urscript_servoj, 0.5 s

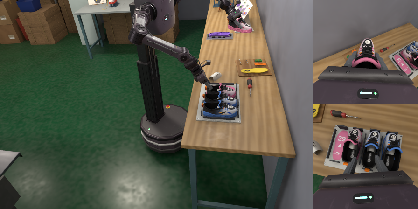R joints 90 65 -120 97 -27 -1 -94, 560 -286 158, 45 31 -84, 55 -83 -1, 55. L joints 96 77 -102 114 -36 -17 -77, 596 285 339, 74 -20 -64, -26 -97 0, 53. Torso joints 871. Base. Camera 1051 -1564 1061, -47 65 -60, 85 51 -12
servoj([1.5710, 1.1425, -2.0997, 1.6948, -0.4629, -0.0203, -1.6420]) # right
rq_move(128) # right
servoj([1.6746, 1.3518, -1.7768, 1.9924, -0.6229, -0.3006, -1.3366]) # left
rq_move(132) # left
set_torso([0.871])
set_base([0.000, 0.000, 0.0000])

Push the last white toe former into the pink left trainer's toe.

servoj([1.4533, 1.0574, -2.1426, 1.8074, -0.1833, -0.0073, -1.8475]) # right
servoj([1.6760, 1.3522, -1.7758, 1.9935, -0.6256, -0.3005, -1.3353]) # left
rq_move(159) # left
set_base([0.000, 0.000, 0.0001])
